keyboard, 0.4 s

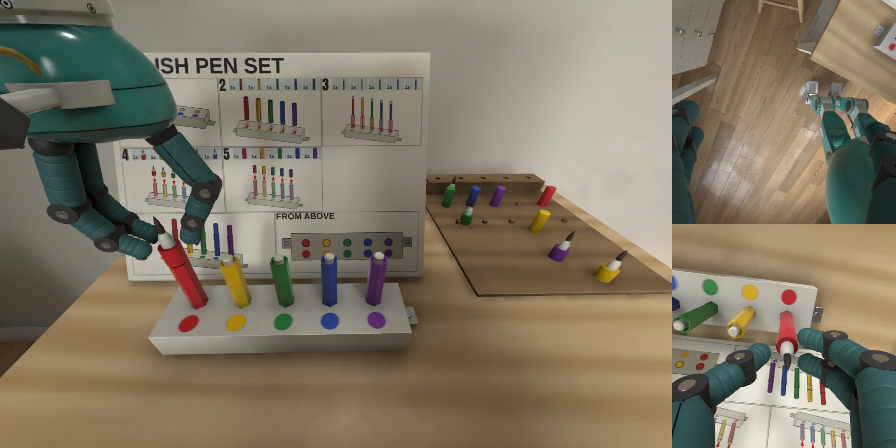R -155 139 174, 1 100 0, -98 1 -19, 21, tips 0 -19 145, 12 19 146, -12 19 147. L -410 -141 -46, 0 100 0, 91 -1 41, 126, tips 0 75 145, 12 -74 147, -12 -74 147. Base. Head -24 37. Camera 277, 0 60 80, 100 0 0

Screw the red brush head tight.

R> a1 f1 w2 q48 x1
